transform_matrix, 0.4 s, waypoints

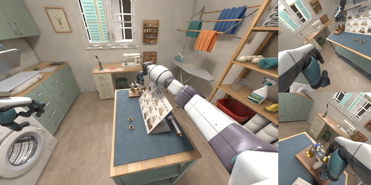R 983 -190 188, -1 -1 -100, 97 26 -1, 18, tips 24 30 132, 26 83 134, 9 54 90. L 483 420 343, -1 0 -100, -95 30 1, 17, tips 24 -32 133, 25 -85 135, 8 -54 93. Base. Camera 124 -17 707, 79 -15 -59, -18 -98 0
right matrix: -0.262 0.965 -0.007 0.983 0.965 0.261 -0.014 -0.190 -0.012 -0.011 -1.000 0.188; gripper: 0.018; thumb: 0.024 0.030 0.132; index: 0.026 0.083 0.134; middle: 0.009 0.054 0.090
left matrix: -0.305 -0.952 -0.007 0.483 -0.952 0.305 0.000 0.420 0.002 0.006 -1.000 0.343; gripper: 0.017; thumb: 0.024 -0.032 0.133; index: 0.025 -0.085 0.135; middle: 0.008 -0.054 0.093
base: 0.000 0.000 0.000

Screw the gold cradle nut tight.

right matrix: -0.612 0.791 -0.006 0.984 0.791 0.612 -0.005 -0.188 -0.001 -0.008 -1.000 0.188; gripper: 0.004; thumb: 0.024 0.042 0.133; index: 0.027 0.076 0.135; middle: 0.009 0.054 0.093
left matrix: -0.305 -0.952 -0.007 0.483 -0.952 0.305 -0.001 0.421 0.003 0.006 -1.000 0.343; thumb: 0.024 -0.033 0.133; middle: 0.009 -0.054 0.092
